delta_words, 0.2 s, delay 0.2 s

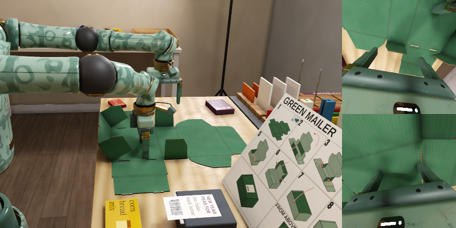R -64 527 967, 0 100 0, 16 0 -99, 94. L -14 435 1157, 0 100 1, -99 0 -16, 110. Base. Camera 542, 2 39 92, 100 -4 0

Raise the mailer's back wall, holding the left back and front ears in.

R down 14 near 1 tipaway 0 open 1 L right 3 down 53 near 1 tipaway 0 B500500500
